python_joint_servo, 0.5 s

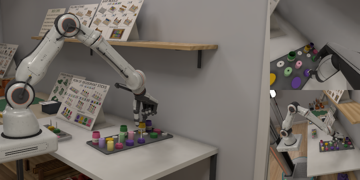R joints 13 30 104 52 35 -94, 690 -24 124, -1 10 -99, 91 40 3, 28, tips 21 32 176, 21 102 179, 9 62 105, -14 57 94, -31 56 85. Torso joints 517. Base. Camera -337 -1416 626, 57 80 -19, 82 -58 1
arm.servo_j([0.234, 0.520, 1.815, 0.905, 0.615, -1.647])
arm.gripper.move(0.028)
arm.move_thumb(0.021, 0.032, 0.176)
arm.move_index(0.021, 0.102, 0.179)
arm.move_middle(0.009, 0.062, 0.105)
arm.move_ring(-0.014, 0.057, 0.094)
arm.move_little(-0.031, 0.056, 0.085)
torso.move(0.517)
base.move(0.000, 0.000, 0.000)

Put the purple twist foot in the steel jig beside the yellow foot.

arm.servo_j([0.256, 0.560, 1.805, 0.944, 0.629, -1.732])
arm.move_index(0.021, 0.101, 0.178)
arm.move_middle(0.009, 0.062, 0.106)
arm.move_ring(-0.014, 0.058, 0.093)
arm.move_little(-0.030, 0.056, 0.085)
